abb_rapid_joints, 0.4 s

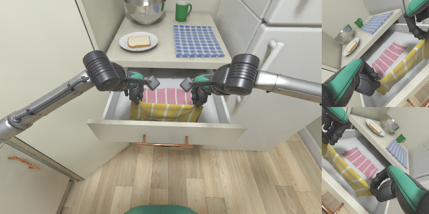R joints 79 58 -81 128 -135 73 -116, 463 -126 120, 0 0 -100, 99 17 0, 0, tips 17 37 123, 23 49 124, 7 46 125, -10 43 56, -22 42 51. L joints 52 41 -53 123 35 -85 48, 476 78 120, 1 0 -100, -97 25 -1, 0, tips 15 -34 123, 21 -47 124, 3 -44 124, -13 -47 122, -27 -49 109. Torso joints 250. Base. Head 0 44. Camera 132 0 497, 63 0 -77, 0 -100 0
T_ROB_R: MoveAbsJ [78.7,58.0,-81.2,127.6,-134.5,72.5,-115.9], vmax, fine, tool0;
T_ROB_R: g_MoveTo 0.0;
T_ROB_R: Set_thumb [16.8,37.1,122.9];
T_ROB_R: Set_index [23.4,49.2,124.1];
T_ROB_R: Set_middle [7.3,45.7,124.6];
T_ROB_R: Set_ring [-10.0,43.0,55.9];
T_ROB_R: Set_little [-21.9,41.8,51.1];
T_ROB_L: MoveAbsJ [52.0,41.0,-52.8,122.5,35.1,-84.7,47.8], vmax, fine, tool0;
T_ROB_L: g_MoveTo 0.0;
T_ROB_L: Set_thumb [14.7,-34.0,123.2];
T_ROB_L: Set_index [21.2,-46.6,124.4];
T_ROB_L: Set_middle [3.1,-44.1,123.6];
T_ROB_L: Set_ring [-12.6,-46.6,122.0];
T_ROB_L: Set_little [-27.2,-49.0,109.2];
Set_torso [250.1];
Set_base [0.0,0.0,0.0];
Set_head [0.0,44.0];

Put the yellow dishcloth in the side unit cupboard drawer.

T_ROB_R: MoveAbsJ [75.5,56.5,-83.4,124.1,-139.0,68.6,-115.7], vmax, fine, tool0;
T_ROB_R: Set_thumb [17.3,52.2,117.2];
T_ROB_R: Set_index [21.4,42.4,121.1];
T_ROB_R: Set_middle [4.9,38.1,120.2];
T_ROB_R: Set_ring [-10.1,42.7,55.8];
T_ROB_R: Set_little [-21.5,41.9,51.2];
T_ROB_L: MoveAbsJ [49.3,40.6,-54.7,119.0,31.7,-79.8,47.2], vmax, fine, tool0;
T_ROB_L: Set_thumb [19.9,-69.5,105.5];
T_ROB_L: Set_index [18.1,-26.6,113.3];
T_ROB_L: Set_middle [5.1,-37.4,118.9];
T_ROB_L: Set_ring [-12.6,-47.4,122.0];
T_ROB_L: Set_little [-27.6,-49.2,109.2];
Set_base [0.0,0.1,0.0];
Set_head [0.0,44.1];
